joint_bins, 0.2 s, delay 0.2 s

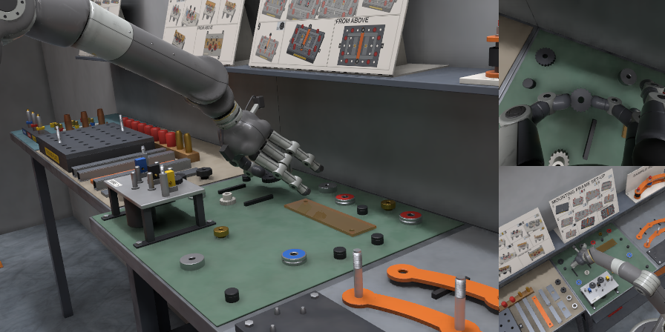R joints -11 32 -20 89 4 30 75, 806 -69 35, 55 -12 -82, -9 -99 8, 32, tips 0 -30 158, 30 107 170, 0 25 160, -30 104 172. Torso joints 593. Base. Camera -133 -751 388, 76 60 -27, 60 -80 -9

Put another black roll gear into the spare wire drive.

151 107 153 148 141 133 85 28 128 129 128 128 128 128 128 127 127 128 128 128 128 128 128 128
